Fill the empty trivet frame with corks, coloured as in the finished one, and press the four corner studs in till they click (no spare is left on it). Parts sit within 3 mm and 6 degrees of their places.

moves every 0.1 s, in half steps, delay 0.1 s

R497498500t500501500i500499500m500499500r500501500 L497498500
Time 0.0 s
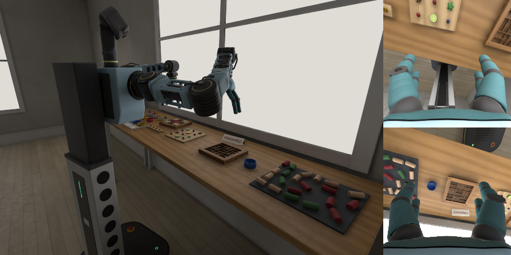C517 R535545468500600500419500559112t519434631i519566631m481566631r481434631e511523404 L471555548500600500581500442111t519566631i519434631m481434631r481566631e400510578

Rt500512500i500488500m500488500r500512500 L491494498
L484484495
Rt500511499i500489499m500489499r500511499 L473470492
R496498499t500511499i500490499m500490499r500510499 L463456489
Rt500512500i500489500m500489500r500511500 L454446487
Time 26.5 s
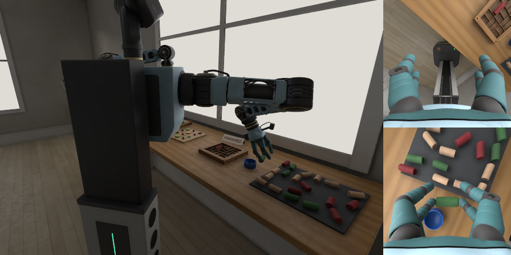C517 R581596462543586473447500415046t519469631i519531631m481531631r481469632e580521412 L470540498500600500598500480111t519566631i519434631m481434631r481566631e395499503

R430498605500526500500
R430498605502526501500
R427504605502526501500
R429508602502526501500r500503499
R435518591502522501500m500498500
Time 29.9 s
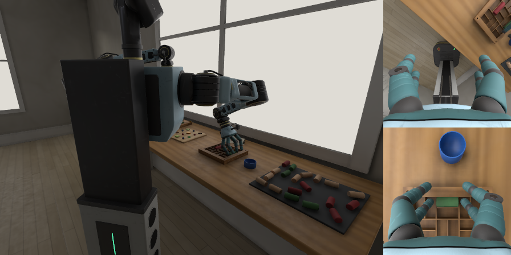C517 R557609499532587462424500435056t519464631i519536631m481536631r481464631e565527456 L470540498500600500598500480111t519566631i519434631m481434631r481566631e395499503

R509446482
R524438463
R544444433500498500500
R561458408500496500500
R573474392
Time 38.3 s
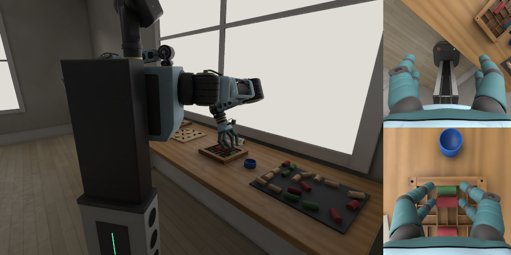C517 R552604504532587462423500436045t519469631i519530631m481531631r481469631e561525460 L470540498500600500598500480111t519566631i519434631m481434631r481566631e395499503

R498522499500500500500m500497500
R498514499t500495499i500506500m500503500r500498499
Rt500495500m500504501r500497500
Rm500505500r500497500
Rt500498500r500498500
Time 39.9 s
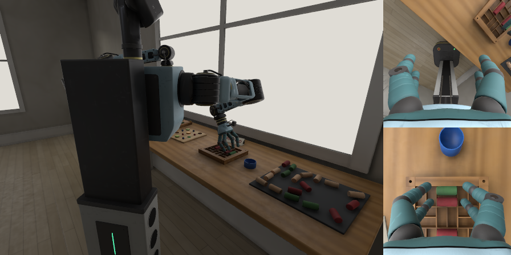C517 R553604503532587462424500435056t519464631i519536631m481536631r481464631e562525459 L470540498500600500598500480111t519566631i519434631m481434631r481566631e395499503

R587456449500494500500
R605474439498494499500e550476425
R610486433498494499500
R611492434498492499500
R611496434498492499500
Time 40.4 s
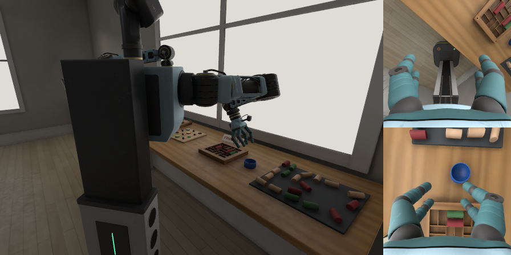C517 R571596493533587464426500432056t519464631i519536631m481536631r481464631e573520444 L470540498500600500598500480111t519566631i519434631m481434631r481566631e395499503

R611498434498492499500
R611498434498494499500
R611498434501494498500
R612500432500492497500
R611504431500492497500
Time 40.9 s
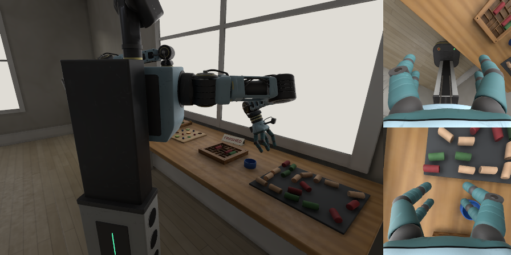C517 R596596479535587465430499429056t519464631i519536631m481536631r481464631e579520427 L470540498500600500598500480111t519566631i519434631m481434631r481566631e395499503

R608510434498492499500
R595520442500494500500
R579528453501494498500
R554534469
R531534479
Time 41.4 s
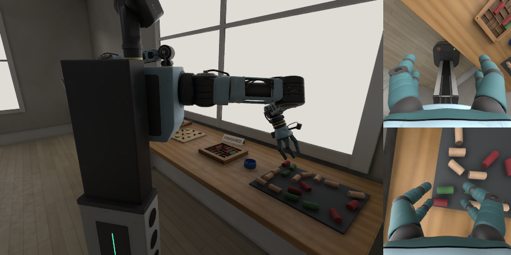C517 R620600465537587467434499425056t519464631i519536631m481536631r481464631e580521415 L470540498500600500598500480111t519566631i519434631m481434631r481566631e395499503

R512522491
R502510497
hold
hold
R497498498
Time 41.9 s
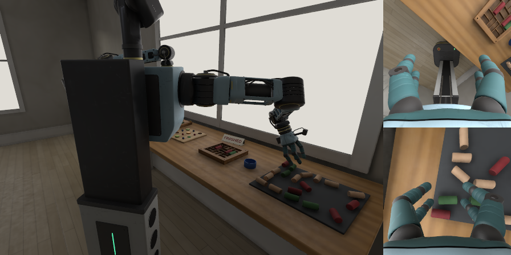C517 R623604463538587467434500425056t519464631i519536631m481536631r481464631e580522416 L470540498500600500598500480111t519566631i519434631m481434631r481566631e395499503

R497500498
R497510498
R495522496498500499500t500505500i500495500m500495500r500505500
R495528496
R497526498t500501500i500498500m500498500r500502500
R498518499t500504499i500493499m500493499r500507499e499498517
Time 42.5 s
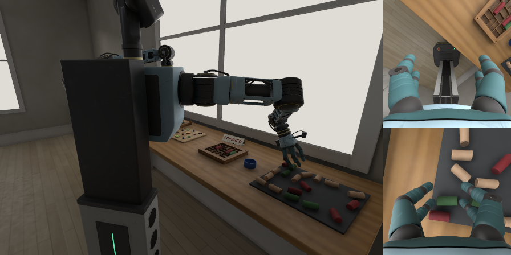C517 R622608463538586467434500424049t519468631i519532631m481532631r481468631e580523418 L470540498500600500598500480111t519566631i519434631m481434631r481566631e395499503

R498512496t500501500i500500501m500499500r500501500
Rt500504500i500495500m500495500r500505500
Rt500500501i500501500m500500501r500500501
R498498499
Rt500499500
Rm500499500r500501500
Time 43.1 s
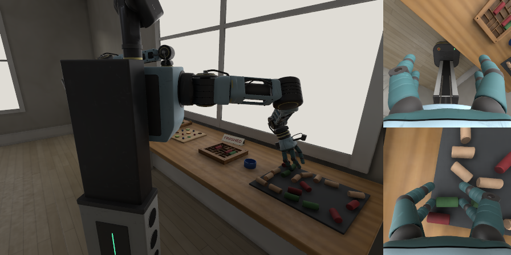C517 R623610463538586467434500425045t519470631i519530631m481532632r481469632e580522419 L470540498500600500598500480111t519566631i519434631m481434631r481566631e395499503

Rr500501499
Rm500498499
R498496499
R498482499
R494464501
R484446508r500502500
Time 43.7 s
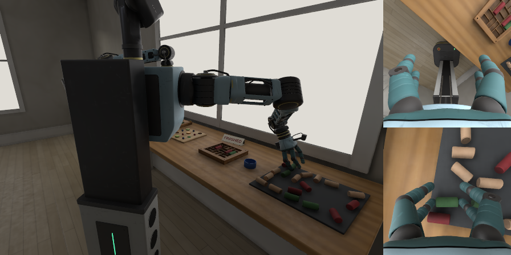C517 R623610463538586467434500424045t519469631i519531631m481531631r481468631e580522419 L470540498500600500598500480111t519566631i519434631m481434631r481566631e395499503

R467434520500502500500
R440438539500504500500m500498500
R416448557
R398468568500506500500
R390480574500506500500r500502500
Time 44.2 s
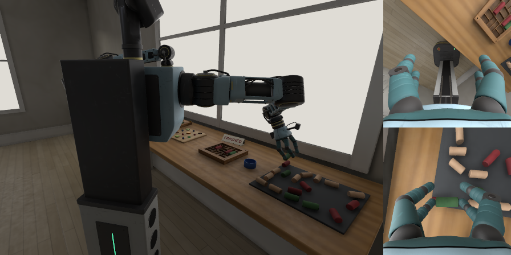C517 R614598469538586467433500425045t519469631i519531631m481531631r481469631e580520418 L470540498500600500598500480111t519566631i519434631m481434631r481566631e395499503

R386492576499506502500
R386496576499506502500r500503500e480496588
R386498573499506502500e474496593
R387498575500506500500e467498593
R387498575500506500500e460502595
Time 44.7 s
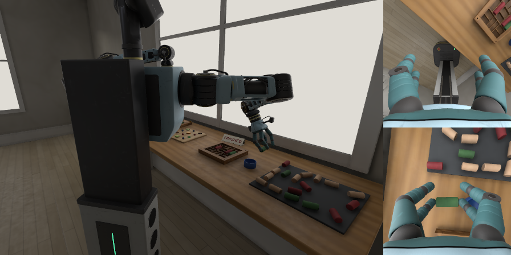C517 R591596486536586465430500428045t519469631i519531631m481531631r481469631e577519434 L470540498500600500598500480111t519566631i519434631m481434631r481566631e395499503

R387500575502506501500
R387498575502506501500
R387498575502506501500
R387498575502506501500
R387500575502506501500m500497500r500503499
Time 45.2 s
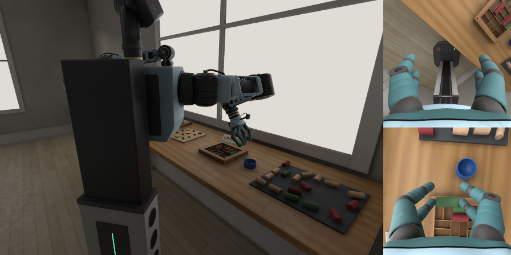C517 R565596504535586463427500432045t519469631i519531631m481531631r481469631e564521457 L470540498500600500598500480111t519566631i519434631m481434631r481566631e395499503

R387504575502506501500
R390508572502506501500
R400516564
R416524554502504501500
R441530538r500502500
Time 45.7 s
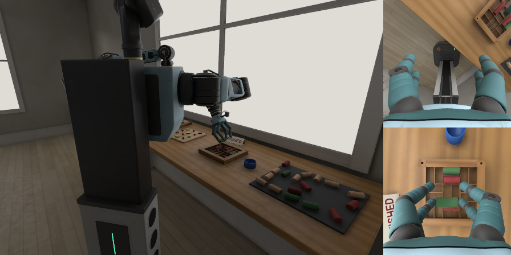C517 R543597519532586461424500435045t519469631i519531631m481531631r481469631e549525471 L470540498500600500598500480111t519566631i519434631m481434631r481566631e395499503

R464532520
R484524508
R494512501501500498500
hold
hold
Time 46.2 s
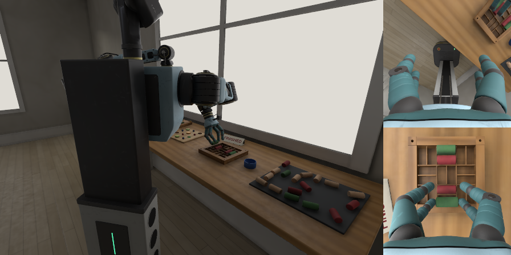C517 R535603524532587461423499436045t519469631i519531631m481531631r481469631e538530476 L470540498500600500598500480111t519566631i519434631m481434631r481566631e395499503

hold
Rr500503500
Rm500497499
R502498497
hold
hold
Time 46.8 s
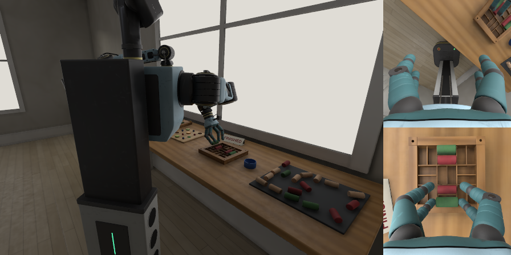C517 R536603524532586461423500436045t519469631i519531631m481531631r481469631e538530476 L470540498500600500598500480111t519566631i519434631m481434631r481566631e395499503

hold
R499510494
R500520493502498501500m500497500
R500528493
R499528494
R498522496r500504499
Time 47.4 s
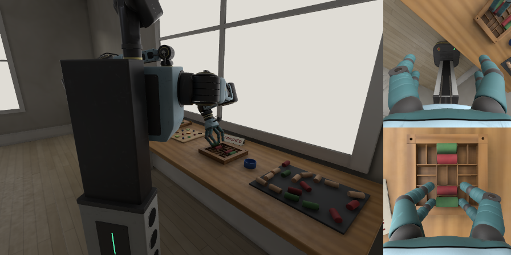C517 R536606524532587462424500435045t519469631i519531631m481531631r481469631e538531475 L470540498500600500598500480111t519566631i519434631m481434631r481566631e395499503

R498512499t500494500i500505500m500503500r500498499
R498506499m500504500r500497499
Rm500504500r500496500
Rm500503500
hold
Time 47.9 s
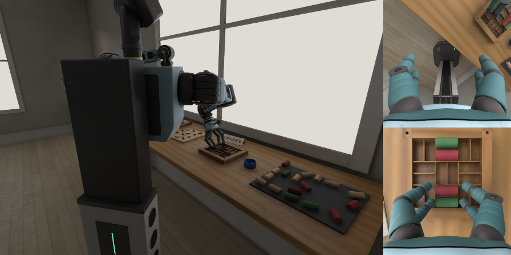C517 R536609524532587462424500435055t519464631i519535631m481534631r481466631e537533476 L470540498500600500598500480111t519566631i519434631m481434631r481566631e395499503

Rr500498500
Rm500501500
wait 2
R500482497
R502464494
R515446484
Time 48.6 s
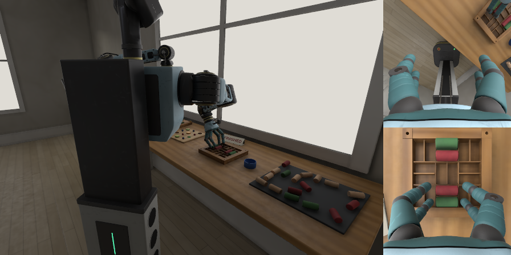C517 R536607524532587462424500435056t519464631i519535631m481536631r481464631e538531475 L470540498500600500598500480111t519566631i519434631m481434631r481566631e395499503

R532438469
R559444447500498500500
R582456429
R599472414e599464427
R605484409498498499500
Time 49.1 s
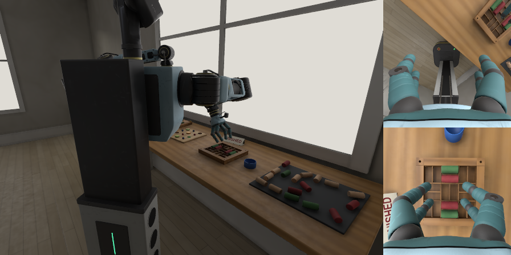C517 R549597513533587464425501434056t519464631i519535631m481536631r481464631e556523465 L470540498500600500598500480111t519566631i519434631m481434631r481566631e395499503

R606492408
R605498409497498500500
R605498409497498500500
R603498408
R603498408498498499500
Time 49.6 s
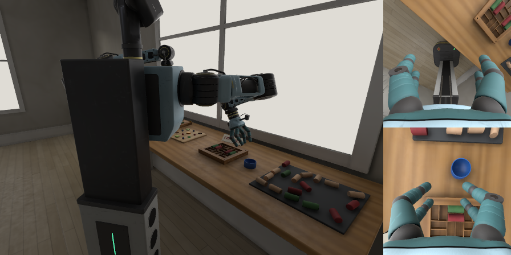C517 R572596493533587464426500433056t519464631i519535631m481536631r481464631e573520445 L470540498500600500598500480111t519566631i519434631m481434631r481566631e395499503

R602498410498496499500
R602498410
R602498410
R602498410498498499500
R604498411
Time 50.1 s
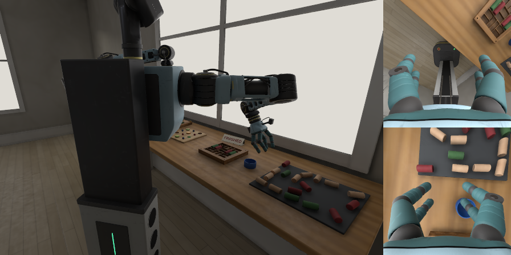C517 R592596476534587464427500431056t519464631i519535631m481536631r481464631e579520427 L470540498500600500598500480111t519566631i519434631m481434631r481566631e395499503

R604498411501496498500
R604498411
R604498411500496497500
R602498410
R601502411
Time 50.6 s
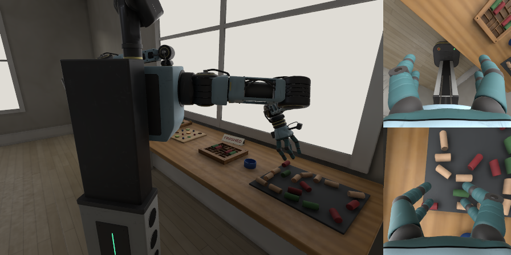C517 R617596455535587465429500430056t519464631i519535631m481536631r481464631e580521405 L470540498500600500598500480111t519566631i519434631m481434631r481566631e395499503

R600508413498498499500e492506458
R590518423e494506475
R576528434501496498500e497508488
R551534456
R529534475
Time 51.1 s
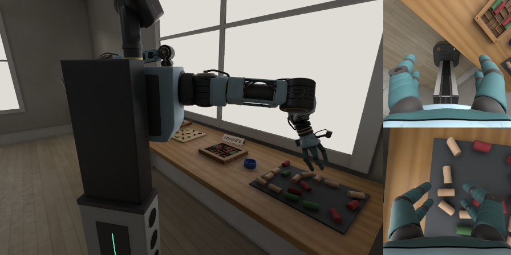C517 R636601439535587465430500429056t519464631i519535631m481536631r481464631e578522399 L470540498500600500598500480111t519566631i519434631m481434631r481566631e395499503

R511524489
hold
hold
hold
hold
hold
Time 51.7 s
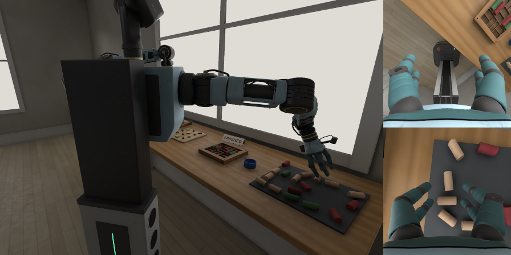C517 R638604438536587466430500428056t519464631i519535631m481536631r481464631e579522400 L470540498500600500598500480111t519566631i519434631m481434631r481566631e395499503

R496498502
R494498501
hold
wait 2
R498510499498502499500
R498522499t500505500i500495500m500495500r500505500
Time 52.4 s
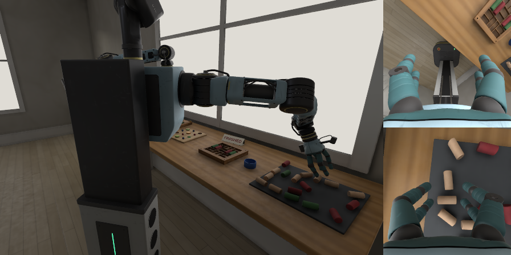C517 R637604438536587465430500428056t519464631i519535631m481536631r481464631e579522400 L470540498500600500598500480111t519566631i519434631m481434631r481566631e395499503

R498528499
R498526499t500501500i500499500m500499500r500501500
R497520498t500504499i500494499m500494499r500506499
R498512499t500501500i500500501m500499500r500501500
Rt500504500i500495500m500494500r500505500
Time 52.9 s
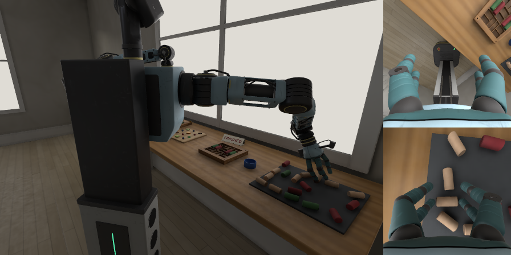C517 R637609438536586464430500429048t519468631i519532631m481532631r481468631e579522404 L470540498500600500598500480111t519566631i519434631m481434631r481566631e395499503

Rt500500501i500501501m500500501r500501501
hold
Rt500499500
R497498498i500501500m500499500
Rm500499499
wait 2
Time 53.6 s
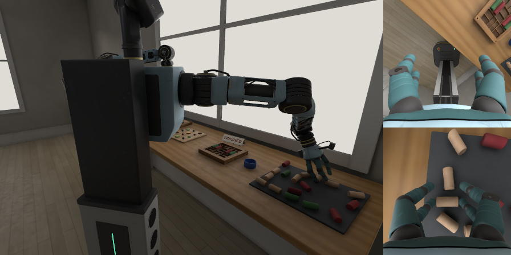C517 R637610438536586465430500429045t519469631i519531631m481532632r481469631e579522404 L470540498500600500598500480111t519566631i519434631m481434631r481566631e395499503

hold
Rm500498500
hold
R498492499r500502499
R498478499
R492458504500498500500
R482440514500490500500
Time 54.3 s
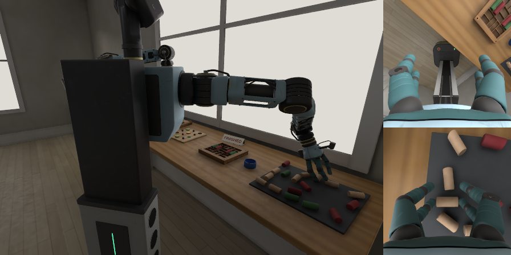C517 R638609438536586465430500429045t519469631i519531631m481531631r481469631e579522404 L470540498500600500598500480111t519566631i519434631m481434631r481566631e395499503

R466434532500480500500
R447442553500468500500r500502500
R432456572500460500500m500498500
R424472583500456500500
R420486585500454500500m500497499
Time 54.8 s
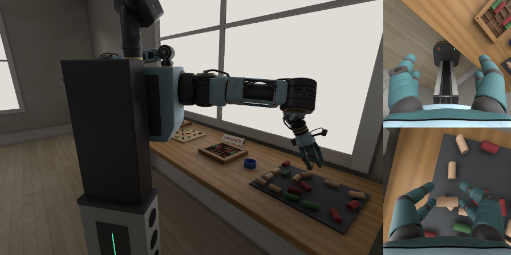C517 R628597448542586472445500416046t519469631i519531631m481531631r481469631e578521397 L470540498500600500598500480111t519566631i519434631m481434631r481566631e395499503

R420494585500452500500
R420498585500452500500
R420498585499452502500
R420498585500452503500
R418498583502452501500m500498500r500503500
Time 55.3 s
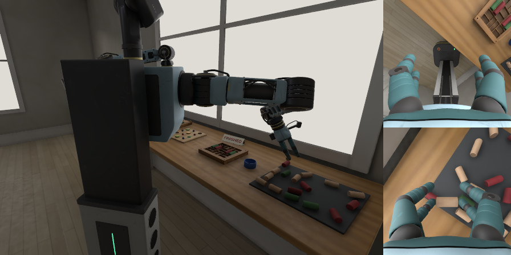C517 R612596467550586488478500403046t519469631i519531631m481531631r481469631e579521403 L470540498500600500598500480111t519566631i519434631m481434631r481566631e395499503

R418498583502452501500
R418498583500454500500
R418498583500454500500
R418498583502452501500m500497500
R418498583502452501500e499496560
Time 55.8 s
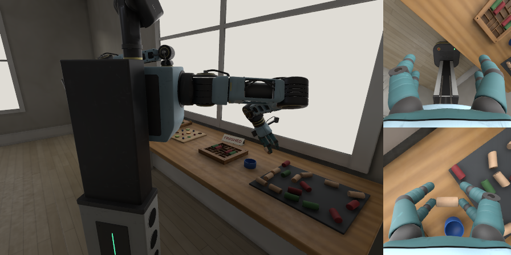C517 R597596485550586504509499400046t519469631i519531631m481531631r481469631e580521411 L470540498500600500598500480111t519566631i519434631m481434631r481566631e395499503

R418500583502452501500e496496565
R418500583500452500500m500497500e493494568
R418504583500452500500e489498570
R421510580502454501500
R430518572502460501500
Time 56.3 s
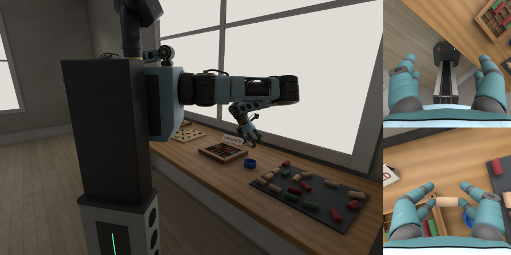C517 R579596504546586522544499410046t519469631i519531631m481531631r481469631e579521425 L470540498500600500598500480111t519566631i519434631m481434631r481566631e395499503

R441526558502466501500
R458530538500476500500
R474530521500486500500
R488518509502494501500
hold
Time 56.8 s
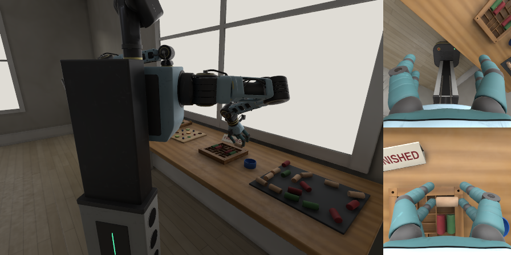C517 R568602516539586531563499423046t519469631i519531631m481531631r481469631e576522436 L470540498500600500598500480111t519566631i519434631m481434631r481566631e395499503

Rr500503499
hold
hold
hold
hold
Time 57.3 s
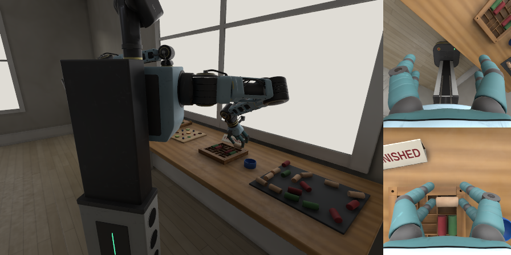C517 R567603517538587532564500423046t519469631i519531631m481531631r481469631e576523436 L470540498500600500598500480111t519566631i519434631m481434631r481566631e395499503

hold
Rr500503500
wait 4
Rm500496500
R498502499
R497510500
R499518502m500497499
R498520499
R498518499
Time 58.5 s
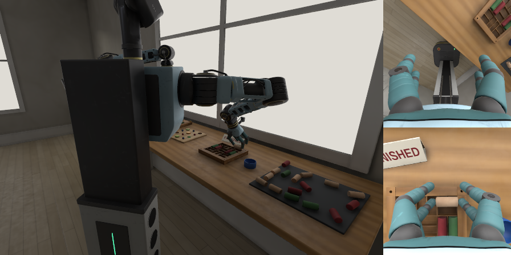C517 R567605517538587532564500423046t519469631i519531631m481531631r481469631e576523437 L470540498500600500598500480111t519566631i519434631m481434631r481566631e395499503

R497512498500498500500
R498506499t500495500i500505500m500503500r500497500
R498502499m500504500r500496500
Rm500504500r500496500
Rm500503500r500497500
